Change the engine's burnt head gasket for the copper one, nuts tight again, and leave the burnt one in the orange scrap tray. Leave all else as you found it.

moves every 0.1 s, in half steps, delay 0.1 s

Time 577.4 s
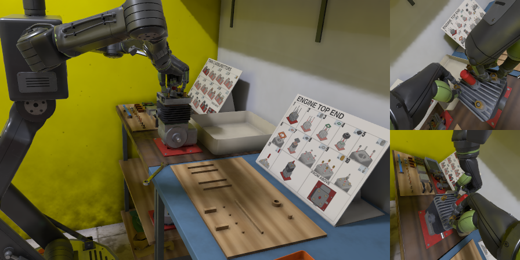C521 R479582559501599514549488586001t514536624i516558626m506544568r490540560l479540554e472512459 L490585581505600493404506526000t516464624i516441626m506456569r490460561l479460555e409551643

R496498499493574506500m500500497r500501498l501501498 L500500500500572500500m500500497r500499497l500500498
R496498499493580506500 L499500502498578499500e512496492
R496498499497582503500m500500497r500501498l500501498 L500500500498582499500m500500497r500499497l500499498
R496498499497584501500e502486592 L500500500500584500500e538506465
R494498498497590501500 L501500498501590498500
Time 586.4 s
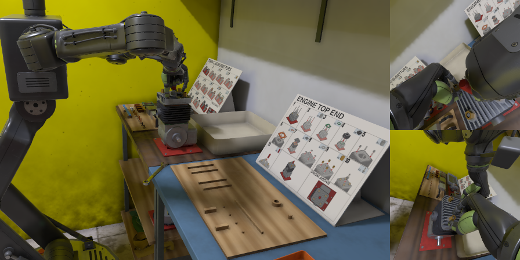C521 R479582559495598519501481598008t515531624i515563626m506543574r490541565l478539559e473522453 L490585581507600496403506476009t516470624i515436625m507457574r490460566l478461560e416559635

R498498499500494500500t500505500i501494500 L498500499500488500500t499496500i500505500
R497498501500488500500i501494500 L498500499500472500500
R500498500500490500500t500504500i501494500 L498500499500474500500t500496500i501505500
R498498499500498500500t500501500i500496499 L498500499500490500500t500496500i500500499
R496500499498514499500t500506498i501492497m500500498r500500499l501500499 L497500501500510500500t500496500
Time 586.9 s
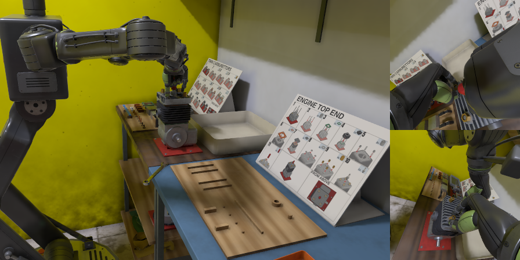C521 R479582559494598518496481598002t515534625i516559627m506543574r490540566l478539559e473524453 L490585581508600497408506462003t515466624i516440626m507457574r490460566l478461560e418560632

R496500500498530499500t501511496i502487495m500500497r500500497l501500497 L497500501500528500500t501500500i500503500
R496498500497538501500t501512496i503485495m500500497e487430517 L497500501501536498500t500496498i501509498m500500499l500500499
R496498500497538501500m500500497r500500497e489438519 L499500502501538498500t500492497i502514496m500500497r500500497l501500497
R496498500496536500500m500500497r500500497l501501498e496474516 L497500501500536500500t500488496i503515495
R494498498495538502500i501487495m500500497l501501498e504508506 L497500501500536500500m500500497r500500497l501499497
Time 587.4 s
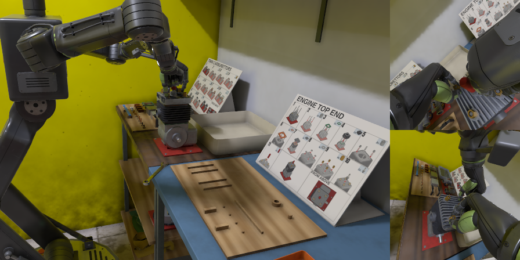C521 R479582559499599516527485595001t514535624i517558626m506544570r490540562l479539556e471511456 L490585581507600495401506491001t516465624i516441626m507456572r490460564l479461557e414559637

R496498499495540502500t503511496m500500497r500500497l500501498 L497498501500536500500m500500497r500500497l501499497
R496500499495548502500 L497500501500544500500m500500497
R496500499494566504500m500500497r500501497l500500498 L497500501498562499500m500500497r500500497l500500498
R496498499493584506500e513496569 L498500499498578499500m500500497r500500497l500500498
R496498500493594506500t502510497m500500497r500501498l500501498 L499500502498586499500
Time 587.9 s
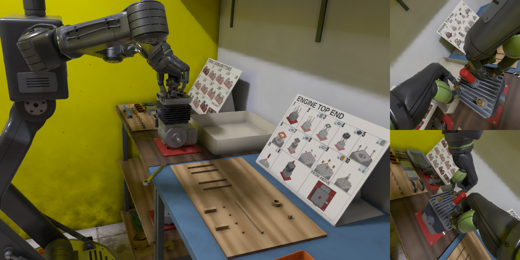C521 R479582559502599511574491567000t515536624i516559626m506544566r490541558l479540553e474514464 L490585581503600492409506542000t516464624i517441626m507456568r491460559l479460554e409558641

R496498499497598503500e506484605 L499500502498590499500m500500497r500499498l500499498
R496498499497602501500 L500500500501594498500
R494498498497602501500m500501498r499501499l500501499e494496615 L501500498501594498500m500500497r499499498
R494498498498588499500 L501500498498584499500
R494498498498570499500 L499500497498568499500t499489497m500499498r499499499l500499499
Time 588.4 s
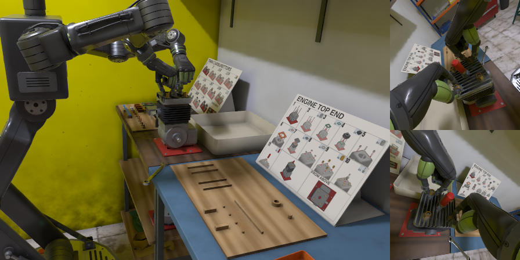C521 R479582559508600505598493483001t516535624i516558626m507545563r490542556l478542551e473512492 L490585582496600491470507595000t517464624i517441626m507456564r490459557l479459552e420556632

R492498497499542502500r500502499 L499498497501540498500
R493498495499516502500
L496500499500504500500
R494498498
hold
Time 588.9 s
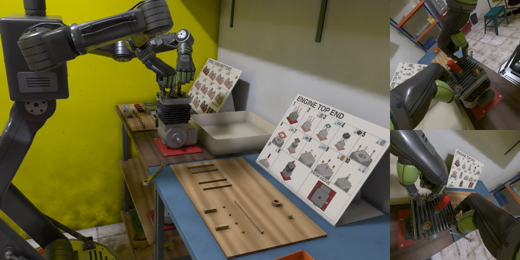C521 R479582559509600503593493465001t516535624i516558626m507545562r490543556l478542551e473513497 L490585581494600492488508599001t516464624i517441626m507455563r490458556l478458551e423554628

Rt500509497i502489496 Lt499491497i501511496r500499499
R494494498t500503499i501496499 L498498499t499497499i500504499r500499500
R494486498t500499500i500501500 L498496499t500501500i500499500r500501500
R493468495t500497500i499503500e495478492 L498492499t500503500i500497500r500501500
R493448491t500495500i499504499 L498486499t500505500i500496500
R491442484t499495500i499506499m500500502r500499502l500500502 L499476497t499506500i499494499m500500502r500501502l500501501
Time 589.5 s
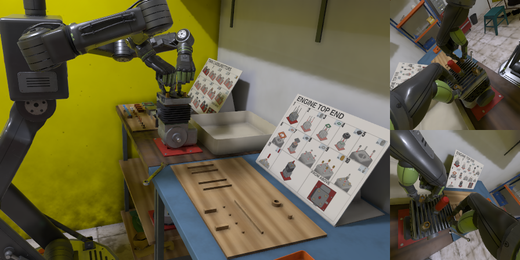C521 R478578558509600503593493465004t516534624i516560626m507545562r490543556l478542551e472509495 L490585582494600492488507599005t516466624i516439626m507455563r490459556l478458551e423554628

R490446475499500502500t499496500m500499507r500498506l501498505 L498468499i499496499m500501507r500501506l500502505
R493468466500500517500i500502500m500499505r500498504l501496505e494470457 L500462504m500501509r500501505l500501504
R499492455500502534500m500498505r500498506l500499504e499482440 L503456510500498500500m500502505l500500504
R501504439502504548500m500500505r500499505l500500503e509508418 L493454514502490501500i500501500m500501504r500500502l501501504
R500508423503504556500l500500503e515534401 L478460520502482501500m500500502r500500502l501501504
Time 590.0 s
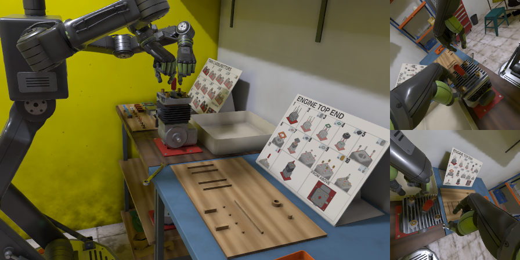C521 R476570549491600503593509464010t515529624i515566625m507543569r490540562l478540556e471504481 L491575583495600492486507599011t515472624i516434625m507457571r490460561l478460556e424549629

R499510416509506563500m499501504l500500502e512550392 L461468520503472499500r500500502
R496514413514508567500r500500501l501500501e504558386 L445480516502464501500m499499502r500500502
R496514411520512567500r500500501l501500501 L437484515502460501500r500500502
R497516409526516567500m500500501 L436486517502460501500r500500502
R495516409533522567500 L439486516504460501500i499500500
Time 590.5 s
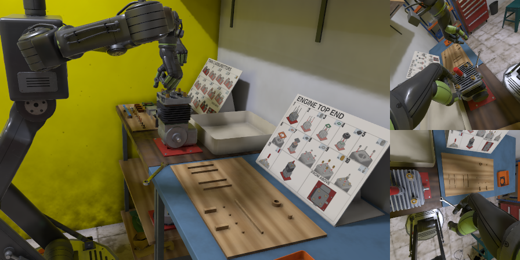C521 R474572527436575518566565463011t515529624i515566625m506543573r490540566l479540559e471520449 L479568589497600493457505590011t515472624i516435625m506457574r490460565l479461559e408550645

R493518408540528566500 L439486514504460501500e437490543
R491522407543538556500 L439484514502460501500e434484542
R489528409544546548500 L437484515502460501500
R486540416541554539500 L436484517501460503500
R484554428536560528500 L438484518501460503500
